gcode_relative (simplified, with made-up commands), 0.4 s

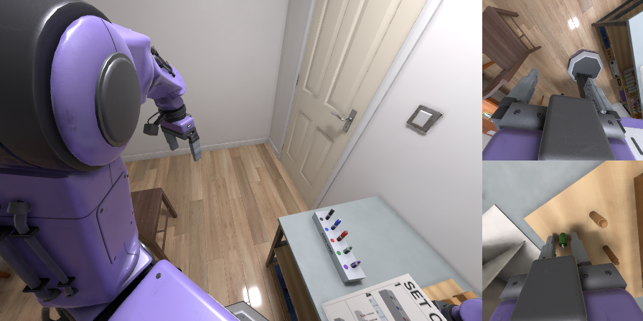R 426 -433 37, 0 0 -100, 39 -92 0, 32. L 382 411 422, 0 0 -100, 0 -100 0, 94. Base. Camera 122 42 759, 63 37 -68, 51 -86 0

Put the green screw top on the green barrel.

T1 G91 G1 X0.0 Y0.0 Z0.0 A0.0 B0.0 C0.5 S0.4
